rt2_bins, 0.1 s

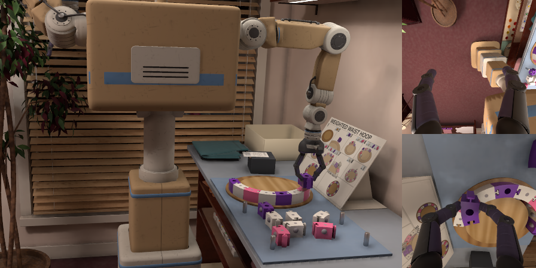R 75 -561 874, 1 0 -100, 13 99 1, 28, tips 0 -21 145, 0 23 146. L 298 279 1288, 0 0 -100, 0 -100 0, 126, tips 0 75 146, 0 -74 147. Base. Camera -1326 162 1390, 95 -21 -23, -21 -98 4

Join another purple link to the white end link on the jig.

0 147 121 128 128 128 128 228 128 128 128 128 128 128 128 128 128 128 128 128 0 128 128 128 128 128 128 128 128 128
